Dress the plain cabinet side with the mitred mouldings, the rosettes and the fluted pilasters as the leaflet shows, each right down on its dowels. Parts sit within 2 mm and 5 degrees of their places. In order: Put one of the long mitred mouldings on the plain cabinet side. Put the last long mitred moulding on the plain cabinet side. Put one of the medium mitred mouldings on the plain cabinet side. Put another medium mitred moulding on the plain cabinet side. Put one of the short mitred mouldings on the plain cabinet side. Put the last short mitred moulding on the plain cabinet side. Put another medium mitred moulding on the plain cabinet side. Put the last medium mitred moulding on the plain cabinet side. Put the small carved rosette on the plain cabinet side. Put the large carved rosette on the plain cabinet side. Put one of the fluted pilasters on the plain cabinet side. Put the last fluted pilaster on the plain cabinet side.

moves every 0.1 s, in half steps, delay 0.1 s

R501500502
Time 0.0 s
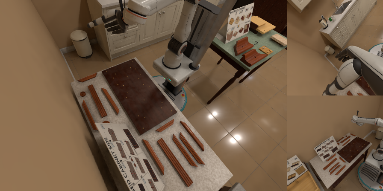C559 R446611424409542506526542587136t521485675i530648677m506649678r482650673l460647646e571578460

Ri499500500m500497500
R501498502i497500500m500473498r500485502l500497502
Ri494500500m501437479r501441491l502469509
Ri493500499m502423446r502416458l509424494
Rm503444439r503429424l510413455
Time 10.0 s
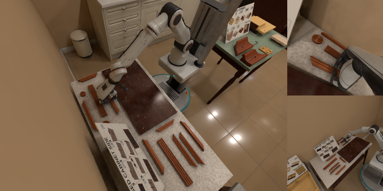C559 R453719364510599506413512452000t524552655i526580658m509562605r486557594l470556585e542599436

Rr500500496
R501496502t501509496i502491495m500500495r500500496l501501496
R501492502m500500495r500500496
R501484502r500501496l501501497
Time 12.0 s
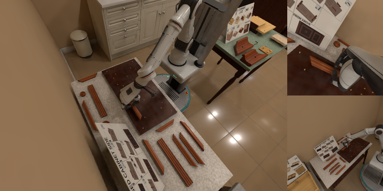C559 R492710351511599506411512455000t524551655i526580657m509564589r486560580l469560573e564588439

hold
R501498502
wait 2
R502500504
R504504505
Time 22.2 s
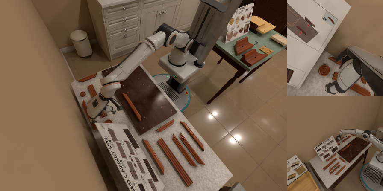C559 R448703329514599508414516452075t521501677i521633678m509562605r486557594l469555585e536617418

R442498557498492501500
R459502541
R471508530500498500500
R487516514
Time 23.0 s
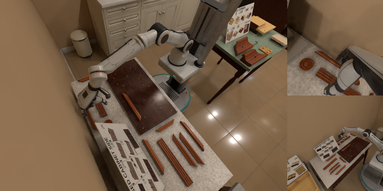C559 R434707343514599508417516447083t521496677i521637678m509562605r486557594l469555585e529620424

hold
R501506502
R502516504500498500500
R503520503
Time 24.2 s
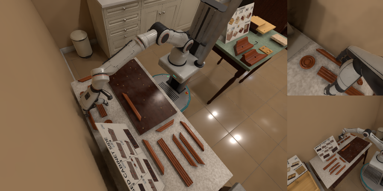C559 R435712344513599508417515446084t521496677i521639678m509562605r486557594l469555585e529619424

R524500516i501497500
R522500515
R521500513
R515500511
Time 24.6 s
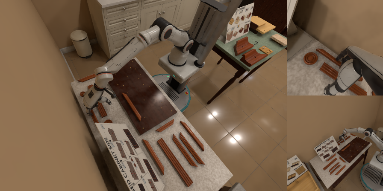C559 R439712346512599508417515446083t521496677i522637678m509562605r486557594l469555585e532614427

R509498507i500498501
R503494503
R501488502
R501480502
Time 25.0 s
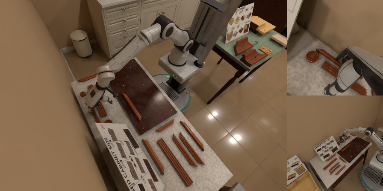C559 R441712347513599508417515446083t521496677i522637678m509562605r486557594l469555585e534612427

R500476500i499500500
R500482500i500501500
hold
Ri500501500
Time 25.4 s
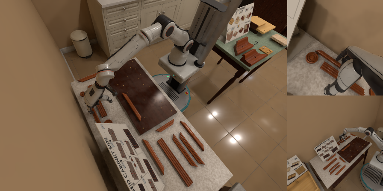C559 R441708347513599508417515446082t521496677i521636678m509562605r486557594l469555585e534611428

hold
Rt500503500i500498500
Rt500509500i500492500
Rt500512500i500489500
Rt500512500i500490500
Rt500512500i500490500
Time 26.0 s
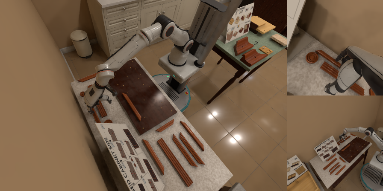C559 R441708347513599508417516446071t521504677i521629678m509562605r486557594l469555585e534611428

Rt500511500i500489500
Rt500510499i500490500
Rt500509495i500489492
Rt500509488i500488484
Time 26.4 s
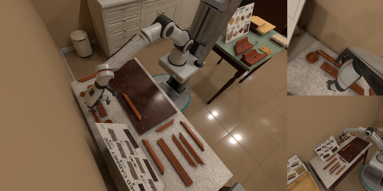C559 R441708347513599508417516446050t521517676i521616678m509562605r486557594l469555585e534611428

Rt501509483i502488479
Rt500504489i502490486
Rt501504490i502490494
Rt501508494i501492499
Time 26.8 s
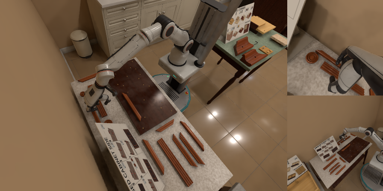C559 R441708347513599508417516446031t522529660i523600657m509562605r486557594l469555585e534611428

Rt502512495
Rt500501499i500499499l501500499
Rt500501498i500497498m500500497r500500497l501501497
Rt500497500i500499500m499500500r500500501l501500500
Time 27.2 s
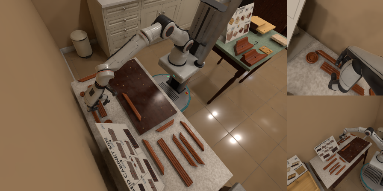C559 R441708347513599508417516446018t524538655i524592656m509562605r486557594l470555585e534611428

Rt501505500r500500501l500500501
Rt501502500
Rt501506499i501496499m500500498r500500498l500501498
Rt500501500i500499500m500500501r499500500l501500500
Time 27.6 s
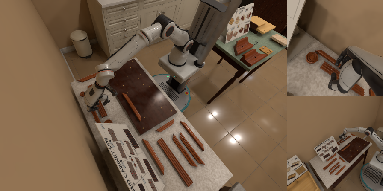C559 R441708347513599508417516446017t524539655i524592656m508562605r486557594l470555585e534611428

Rt500504499i500497499m500500499r500500499l500500499
Rt500501501i499502501m500500502r500500501l500500501
hold
hold
R498484501
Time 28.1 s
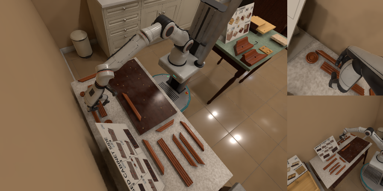C559 R441708347513599508417516446013t524542655i524591657m509561605r486557593l470556584e534611428

R494470496499502503500
R474468481493508509500
R459484465491514515500
R453514461492514517500
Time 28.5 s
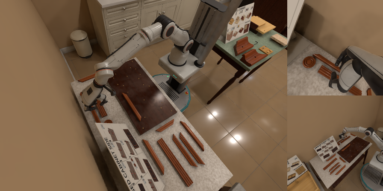C559 R437704344509599505415510449014t524542655i524592657m509561605r486557593l470556584e534611427

R460536467492512517500
R477546482494508511500
R492542492
R500534500
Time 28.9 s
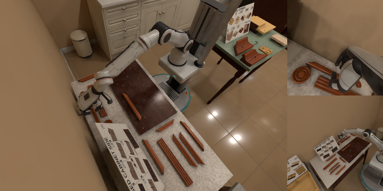C559 R429711338501600500411501455014t524542655i524592657m509561605r486557593l470556584e531618423

R501526502
R501516502
R501510502
hold
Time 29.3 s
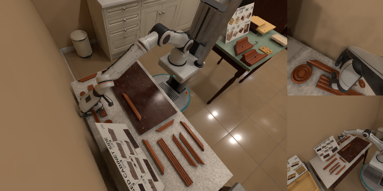C559 R429716338500600500411500455014t524542655i524592657m509561605r486557593l470556584e531620422

hold
hold
R504506505501500502500t500503500i500497500
R507512506t500505500i501495500
R507514506i501494500
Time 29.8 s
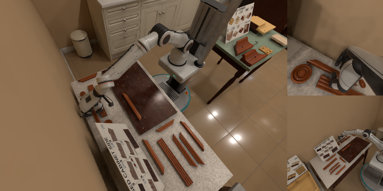C559 R429717338500600500411500455013t524542655i524591657m509561605r486557593l470556584e531620422

R503508503t500503500i501494500
R503506503t500502500i500494500
Rt500502500i500494500
Rt500503500i500494500
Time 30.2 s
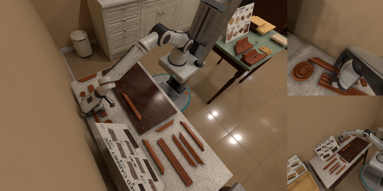C559 R430720338499600500411500455005t524547655i525585657m509561605r486557593l470556584e531620422

R501500502t500498500i501494500
Ri501494499
Ri501494499
Rt500503499i500498499
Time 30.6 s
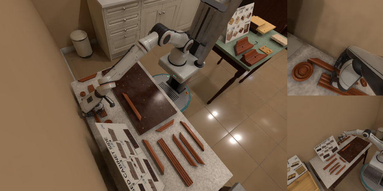C559 R430719338499600500411499455003t524546655i526579657m509561605r486557593l470556584e531620422

Rt500507498i500497498m500501498r500500498l501500498
Rm500500496r500500496l501500496
Rt501506498m500500496r500500496
Rt501506498i501497499m500500496r500500496l500501497
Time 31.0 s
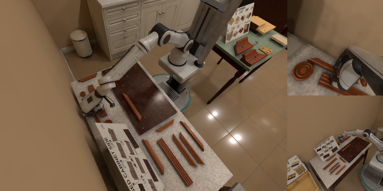C559 R430719338500600500411500455000t524548655i526577656m509562603r486557592l470556583e531620422

Ri501496499m500500496r500501496l500501497
Rt501507497i501496498m500500496l500501497
R501496502t501508497i501494498m500500496r500501497l500501497
R501488502i501494497m500500496r499501497l500501497
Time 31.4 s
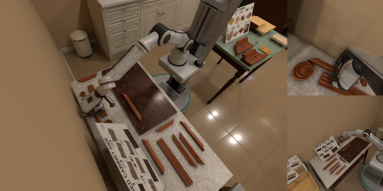C559 R430719338500600500411500455000t524548655i527576656m509562598r486558587l470557578e531620422

R501480502t501509497i501493497m500501496r499501497l500501497
R501472502t501510496i501491496m500501497r499501497
R503466501i501491495m500501497r500501497l500501498
R509460505
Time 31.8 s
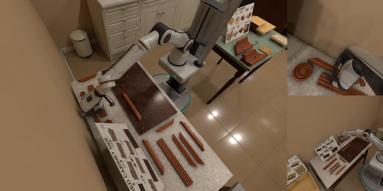C559 R430716338500600500410500455000t524549655i527577657m509563593r486559583l469558575e531618423

R530458515t502511495i502490494m500501497r500502498l501501498
R555460527
R584466538
R605474547
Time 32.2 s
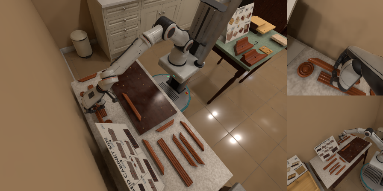C559 R436708341499600500410499455000t524549655i526577657m509564590r486560581l469559573e537610426

R615482551
R615488551
R616492548503502497500
R616494548
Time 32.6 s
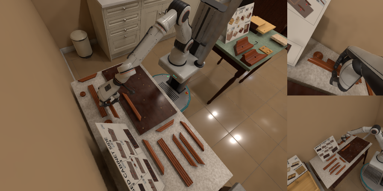C559 R460704351498600499411498455000t524549655i526577657m509564589r486561580l469559573e553593437

R617496546
R618496543
R620498542
R618500543
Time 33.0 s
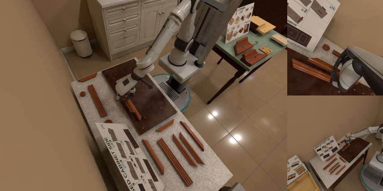C559 R485703361498600499410498456000t524549655i526577657m509564589r486561580l469559573e568583448

R620502542
R619502540
R619504540
R617506539
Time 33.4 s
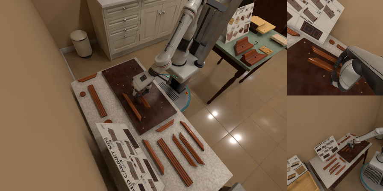C559 R510703370498600499410498456000t524549655i526577657m509564589r486561580l469559573e582578462

R604508536
R585512531
R558520523
R536526513
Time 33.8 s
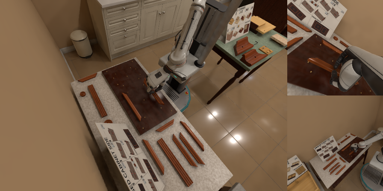C559 R532704378498600499410498456000t524549655i526577657m509564589r486561580l469559573e589578474

R516524506
R505520502501500497500
R501514502
R500508500
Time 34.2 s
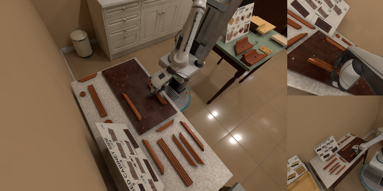C559 R537709380499600500410499456000t524549655i526577657m509564589r486561580l469559573e589578474

R498502501
hold
hold
hold
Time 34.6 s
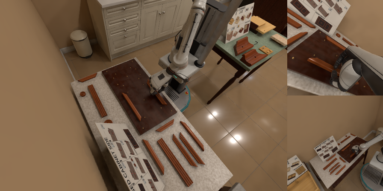C559 R537710380500600500410500456000t524549655i526577657m509564589r486561580l469559573e588578472

R503502503498500501500
R506506504496498502500
R505506502
R502504499498498501500
hold
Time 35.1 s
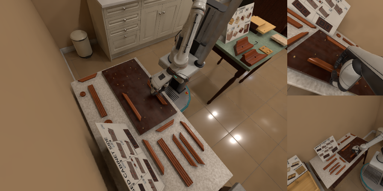C559 R538711380499600499410499455000t524549655i526577657m509564589r486561580l469559573e588578473

R499500503
hold
hold
hold
